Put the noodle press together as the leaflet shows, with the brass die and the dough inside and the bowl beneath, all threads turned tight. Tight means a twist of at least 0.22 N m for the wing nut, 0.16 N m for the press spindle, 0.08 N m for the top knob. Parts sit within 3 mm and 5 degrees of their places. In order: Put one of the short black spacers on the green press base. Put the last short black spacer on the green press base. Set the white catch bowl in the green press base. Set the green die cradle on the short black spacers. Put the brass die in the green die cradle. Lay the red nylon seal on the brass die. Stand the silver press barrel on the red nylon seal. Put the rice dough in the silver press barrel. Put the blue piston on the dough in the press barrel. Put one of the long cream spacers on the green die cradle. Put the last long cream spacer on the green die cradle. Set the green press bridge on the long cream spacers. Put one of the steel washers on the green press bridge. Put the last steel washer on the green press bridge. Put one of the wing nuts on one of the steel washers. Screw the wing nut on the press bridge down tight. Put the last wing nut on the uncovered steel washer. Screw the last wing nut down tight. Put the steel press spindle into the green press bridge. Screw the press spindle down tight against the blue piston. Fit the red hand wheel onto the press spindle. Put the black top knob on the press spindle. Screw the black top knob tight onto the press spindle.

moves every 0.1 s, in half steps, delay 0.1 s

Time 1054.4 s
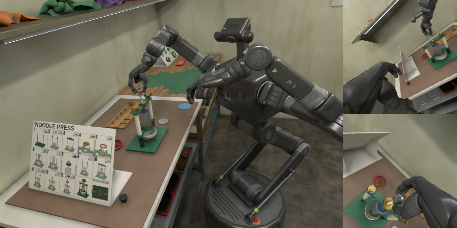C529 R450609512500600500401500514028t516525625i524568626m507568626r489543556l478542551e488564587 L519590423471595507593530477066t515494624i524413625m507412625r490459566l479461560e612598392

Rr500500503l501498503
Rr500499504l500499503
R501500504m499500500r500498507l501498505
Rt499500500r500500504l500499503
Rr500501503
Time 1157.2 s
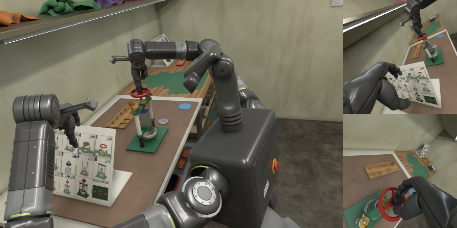C529 R450605512500600500472500596029t515524624i524568625m506568625r491540561l479540555e533570500 L420590392492595529527530408066t515494624i524413625m507412625r490459566l479461560e441598295

R506498501498390500500t500498500
R502498500498388500500e550548542
R498500498498386500500i500501500m500502500r500500502l500500502
R500498498498386502500
R502498500498388502500i500501500r500500502l500500503e488542516
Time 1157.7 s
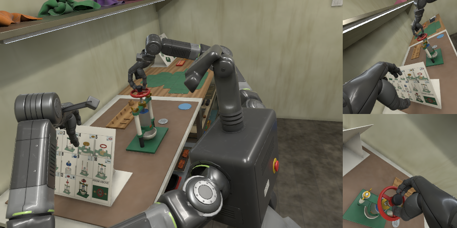C529 R450605512502600500404502529034t516522624i524571625m506571625r491540562l479539556e546580511 L421589392492595529527530408066t515494624i524413625m507412625r490459566l479461560e441598295

R502496500498388502500m500501500r500500502
R500496498498388502500t499504500i500498500m500496500r499501503l500500502
R500498498498390502500t499505500i500496500m500495500
R502498498498400502500t500505500m500495500
R501498496498436500500t500504500i500496500m500494500
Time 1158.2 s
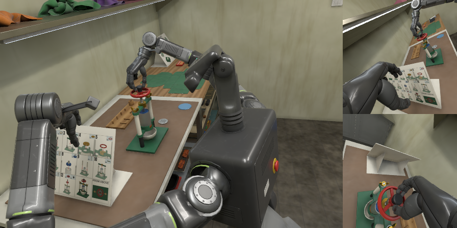C529 R450605512500600500422500437028t515525624i524569625m506568626r490540566l478540559e535589511 L421590392492596528527530408066t515494624i524413625m507412625r490459566l479461560e441598295

R504498497500474500500t500501499i500501500m500499499
Rt500507498i500499500m500498499r500500499
Rt501514497i499496499m500496498r500500497l501500498
Rt501512497
R502498500500522500500t501513497i499495499m500493498r500500497l501500497e524496511
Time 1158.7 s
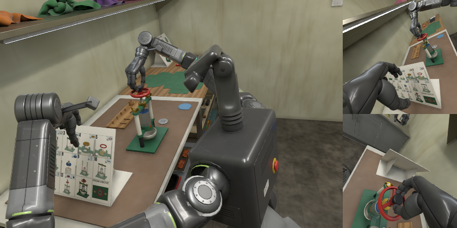C529 R450605512500600500436500423026t515527624i524568625m506567625r490541564l479540558e527589507 L421589392492596529527530408066t515494624i524413625m507412625r490459566l479461560e441598295

R502498500502562500500i499494499r500500497
R502498500502594500500t501514497l501500498
R502498500500608500500t501514496m499493497r500500497l500500498e584482521
R502498500500610500500t501515496l500500498
R502498500500612502500r500501497l500500498
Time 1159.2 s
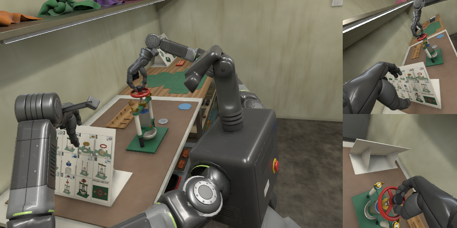C529 R450605512501600500402501480025t515527624i523567625m506566625r490540560l479540555e542587513 L421590392492596529527530408066t515494624i524413625m507412625r490459566l479461560e441598295

R502498500500612502500r500501497l500501498
R502498502500612502500l500501498e495452476
R500498502500612500500
R502498502500612500500r500501499l500501499e452446456
R502498502500612500500t501508498i500497499m500496499
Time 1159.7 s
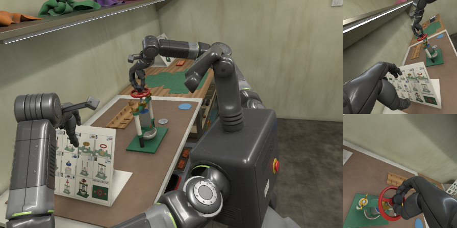C529 R450605512501600500429501571025t515527624i523567625m506566625r490541557l478541552e545577509 L421589392492595529527530408066t515494624i524413625m507412625r490459566l479461560e441598295

R502498502500614500500t500501500i500499500m500499500r500500501l500500501
R502498502500574500500t500499500i500501500m500501500r500499501l500499501
R502498502500490498500t500499500i500502500m500502500e506498501
R505498503500420498500t501499500i500503500m500503500
R506498503500392500500t501499500i500504500m500503500
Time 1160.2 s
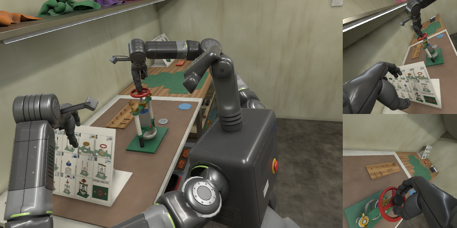C529 R450605512501600500467501594030t515524625i523569625m506568625r490541558l478541552e534570500 L420590392492595529527530408066t515494624i524413625m507412625r490459566l479461560e441598295

R504500501498388500500t500498500m500503500e561548548
R502498498498386500500
R500498498498386500500r500500502l501500501
R500498498498386502500m500501500r500498503l501498503e505548524
R500498500498388502500r500500505
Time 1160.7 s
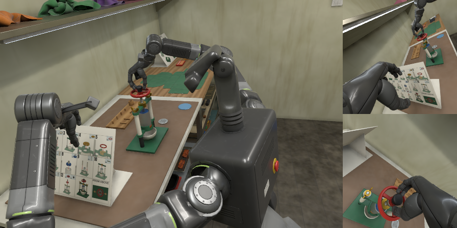C529 R450605512502600500403502524035t515522625i523572625m506571625r490541559l478540553e547581511 L421590392492595529527530408066t515494624i524413625m507412625r490459566l479461560e441598295

R502496500498388502500r500500504l501498503
R502498498498388500500t500506500i500495500m501495500r500501505l500500505
R502498498498390500500e411512472
R502498498498422502500m500495500
R502496498500502502500t499500500i500501500m500498500
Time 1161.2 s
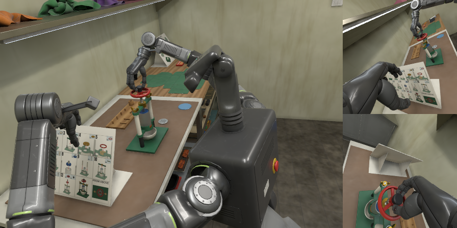C529 R450605512501600500425501434028t515525625i524569625m507568625r490540566l478539560e534589511 L421590392492596528527530408066t515494624i524413625m507412625r490459566l479461560e441598295

R504498499500572500500t500507498i500498499m500498499l501500499
R506498501500606500500t501513497i500495499m500496498r500500497l501500497e584482523
R504498499500612500500t503517495i499492498m500493497
R502498498500612502500t503515496r500500497l501500497
R502496498500612502500i499491498m499492497r500500497l501500497
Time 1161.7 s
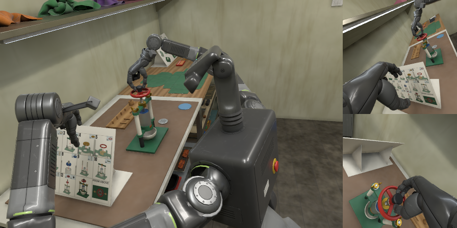C529 R450605512501600500400501495025t514528624i524568625m506567625r490540563l479539557e544586513 L421589392492596528527530408066t515494624i524413625m507412625r490459566l479461560e441598295

R502496498502612502500e501448476
R500496500502612500500r500500497l500500498
R500496500502614500500t506514496m500493498r500500497l500500498
R502496502502606500500t505509498i499495499m500496499r500500499e443452453
R502498500500500500500t503502500i499499500m500499500r500500501l500500501
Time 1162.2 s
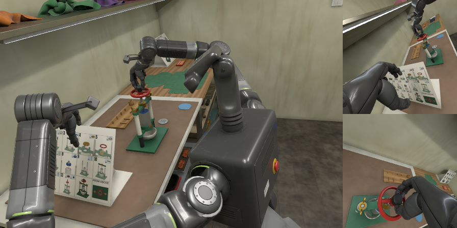C529 R450605512501600499441501581023t509528623i525567625m506565624r491540559l479539553e543574507 L421589392492595529527530408066t515494624i524413625m507412625r490459566l479461560e441598295

R500498498t503499500i500501500m500503500
Rt503498500i500502500m500503500
Rt501498500i500502500m500504500r500500501
Rt501497500i500503500m500504500
Rt501497500
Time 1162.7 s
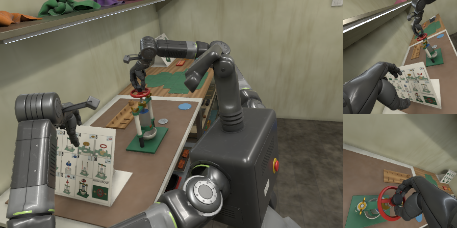C529 R450605512501600499433501575029t510525624i524570625m506568624r491540561l479539555e543574507 L421590392492596529527530408066t515494624i524413625m507412625r490459566l479461560e441598295

Rt501499500i500499500m500500501
R502496502t502499501i500500499m500501501r500500501l500500501
R502494500502500502500i499500500r500500502l500500503
Rt503499500m500502500r499501503
R502496498502500502500i500501501r499500503l500500503
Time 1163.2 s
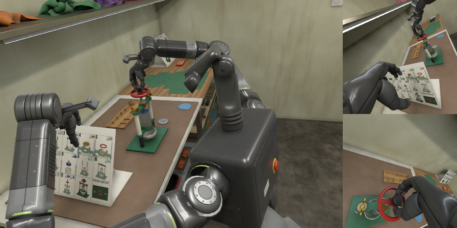C529 R450605512500600500433500575033t513522624i524571625m506570625r491540563l479539557e543574507 L421590392492595529527530408066t515494624i524413625m507412625r490459566l479461560e441598295

hold
Rr500500502
hold
R502498500500490500500
R502498500500452500500
R502500500498416500500
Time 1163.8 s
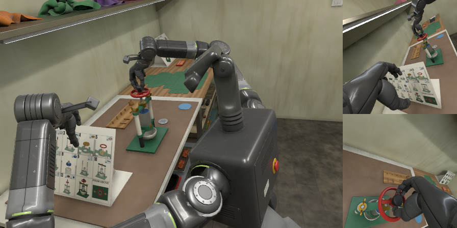C529 R450605512500600500432500573035t515522624i524572626m506571625r490540566l478539559e543574507 L421590392492595529527530408066t515494624i524413625m507412625r490459566l479461560e441598295

R504500501498398500500
R503498504498402502500e507542521
R502496502500438502500
hold
hold
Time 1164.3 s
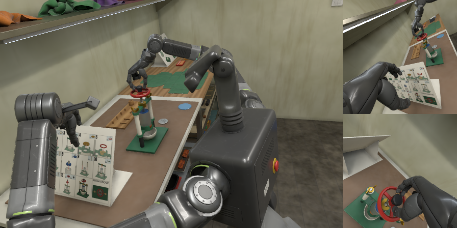C529 R450605512500600500400500509035t515522624i524572626m506571625r490540566l478539559e547584513 L421590392492596528527530408066t515494624i524413625m507412625r490459566l479461560e441598295

Rt500502500i499495499m501497500
R502500500t500504500i499494499m501496500
Ri500494500m500496500
Rt500503500m500495500
Rt500498500i500502500m500495500
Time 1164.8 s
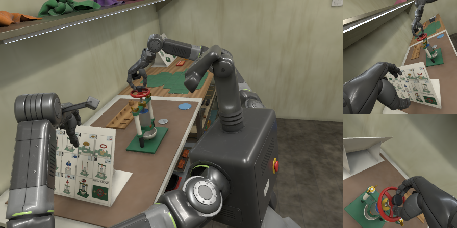C529 R450605512500600500400500507028t515524624i524567625m507568625r490540566l478539559e547584513 L421589392492595529527530408066t515494624i524413625m507412625r490459566l479461560e441598295

Rm500498500
Rt501506499i499496499m500499499r500500499
Rt501512498i499492499m500496498r500500497l501501498
Rt501509498i500493499m500497498
Rt501507499i500495499r500500497l501501497
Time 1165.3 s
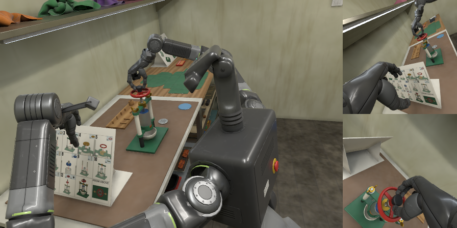C529 R450605512500600500400500508026t515524624i523566625m507566625r490540565l479539559e547584513 L421590392492596529527530408066t515494624i524413625m507412625r490459566l479461560e441598295

Rt501508499m499496499r500500497
Rt501510498i499494499m499495499l500500498
Rr500500497l500500498
Rt501512497i499493498m500494498l500500498
Rr500501497l500501498
Ri499492498r500501497l500501498
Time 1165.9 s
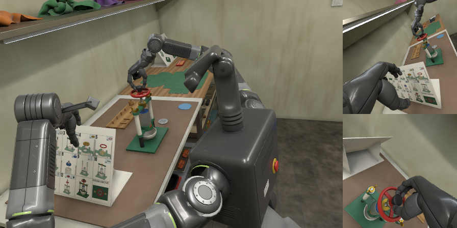C529 R450605512500600500400500508025t515525624i524565625m506565625r490540559l479540554e547584513 L421590392492595529527530408066t515494624i524413625m507412625r490459566l479461560e441598295

R502498498t501513497l500501498
Rr500501498
Rl500501499
Rt501514497r499501499
Rm500494498r499501499
Ri498492498
R504500497500506500500t502515497
R504500497500518500500i499491498
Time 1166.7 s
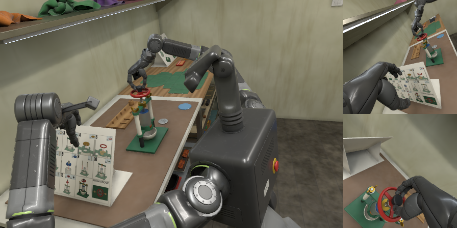C529 R450605512500600500400500508025t514525624i524565626m506565625r490543556l478542551e547584513 L421590392492596529527530408066t515494624i524413625m507412625r490459566l479461560e441598295

R502498500500526500500t502516496i499491497m500493498
R502498500500530500500
R502500500500530500500t505516496
R504500499500530500500
R504498499500524500500
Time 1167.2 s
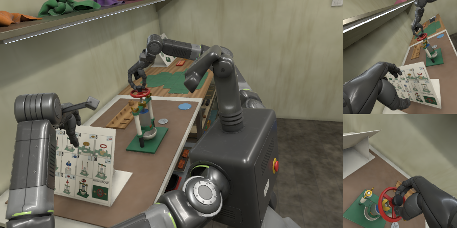C529 R450605512500600500405500531024t510525624i524564625m507566625r489543556l478542551e547582512 L421590392492595529527530408066t515494624i524413625m507412625r490459566l479461560e441598295

R502498500500494500500t509516497m499492497
Rt511516497m499491497
hold
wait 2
Rt507511497i498494498m500494498
Rt502503500i500498500m500498500
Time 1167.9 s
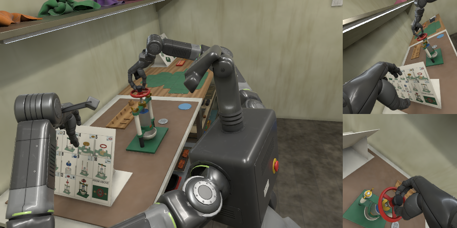C529 R449605512500600500405500530026t511524624i524565625m506566626r489543556l478542551e547582512 L421590392492595529527530408066t515494624i524413625m507412625r490459566l479461560e441598295

R502498500t500499500i500501500m500501500
Rt500499500i500501500m500501500
Rt501499500i500502500m500502500
Rt501498500i500503500m500503500
Rt502494500i500507500m500507500r500499502l500499501
Rt503495500r500499504l501498503
Rt503498500r500498507l501498506
Rt502501500l500499504
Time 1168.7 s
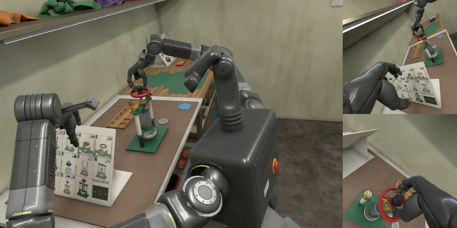C529 R449605512500600500405500531040t513518624i524572625m506574626r490541559l478540553e547582512 L421590392492595529527530408066t515494624i524413625m507412625r490459566l479461560e441598295

Ri499501500r500500503l500500502
Rr500500502l500500502
Rr500500502
hold
Rr500500502l501500501
Rl501500501
R506484499
R512460496l500499501
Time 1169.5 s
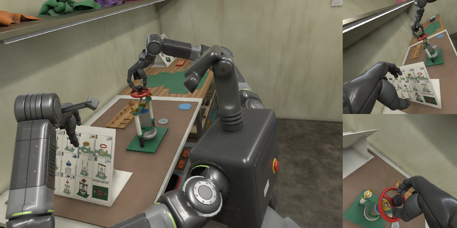C529 R450605512500600500405500531039t514520624i523574625m506574626r490540566l479540559e547582512 L421590392492595529527530408066t515494624i524413625m507412625r490459566l479461560e441598295

R536448481
R568454462e551484501
R594470451e574492506
R604482445e580502507
R594490449e568508507
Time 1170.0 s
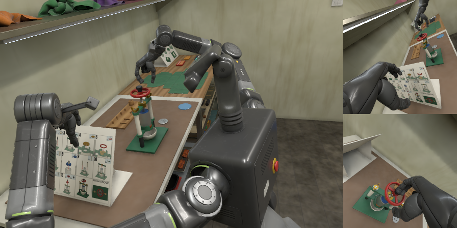C529 R464595504499600501405499531039t514520624i523574625m506574626r490540566l478539560e556579512 L421590392492595529527530408066t515494624i524413625m507412625r490459566l479461560e441598295

R579490457e553506503
R552490471
R524496487
hold
hold
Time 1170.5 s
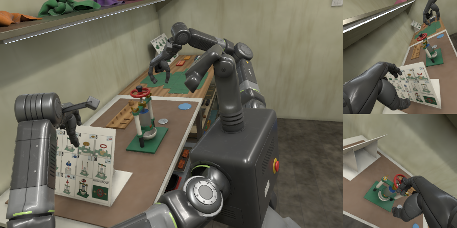C529 R478594496500600500405499531039t514520624i523574625m506574626r490540566l478539560e568580513 L421589392492595529527530408066t515494624i524413625m507412625r490459566l479461560e441598295

hold
hold
hold
hold
hold
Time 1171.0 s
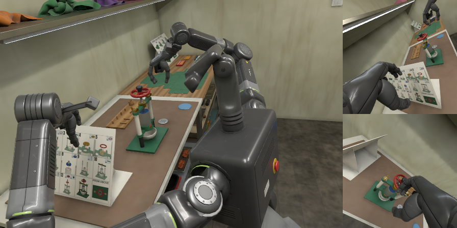C529 R478594496500600500405500531039t514520624i523574625m506574626r490540566l478539560e568580513 L421589392492595529527530408066t515494624i524413625m507412625r490459566l479461560e441598295

hold
hold
hold
hold
hold
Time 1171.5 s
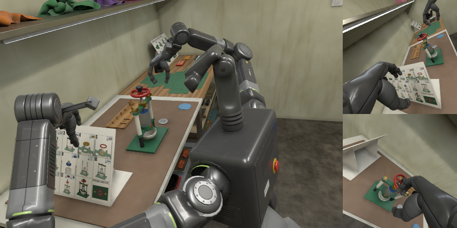C529 R478594496500600500405500531039t514520624i523574625m506574626r490540566l478539560e568580513 L421590392492595529527530408066t515494624i524413625m507412625r490459566l479461560e441598295

done
